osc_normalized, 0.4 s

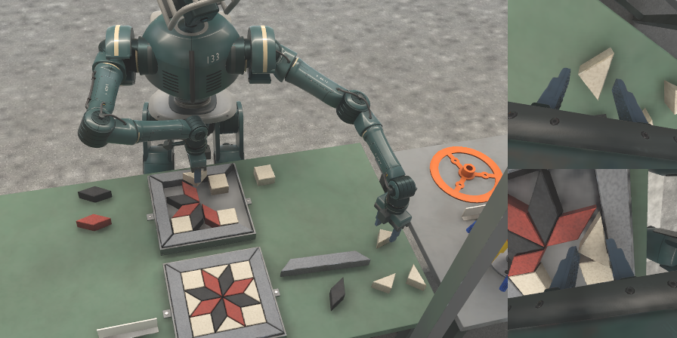R 261 6 85, 0 0 -100, -99 -16 0, 39. L 481 588 54, 0 0 -100, 89 46 0, 60. Base. Camera 1531 1 1584, -65 10 -76, 8 100 6

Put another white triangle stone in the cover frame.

[-0.001, -0.020, -0.152, 0.000, 0.000, 0.000, 0.50, 0.000, 0.000, -0.055, -0.002, 0.004, 0.002, 0.49, 0.000, 0.000, 0.000]
